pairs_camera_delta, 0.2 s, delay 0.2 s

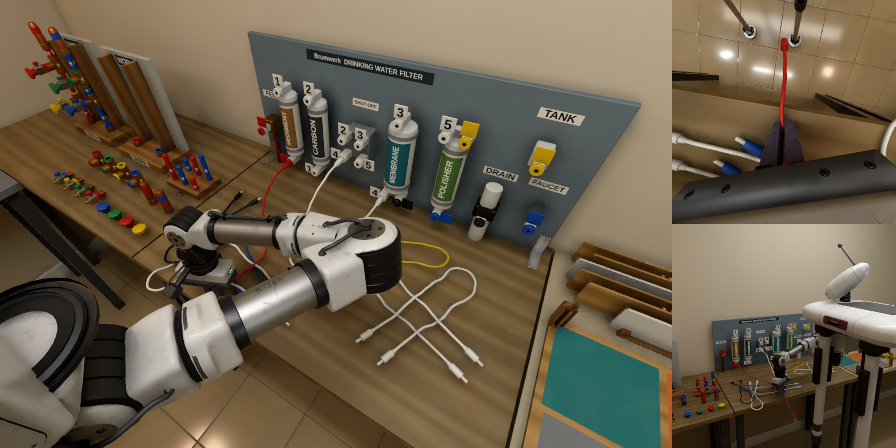R -274 176 769, 3 76 65, -99 -9 14, 4. Base. Camera 684, -4 -69 -72

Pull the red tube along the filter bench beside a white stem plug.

position x=+1 y=-17 z=-16 grip=-4 | base forward=+0 left=+0 turn_left=+0.0
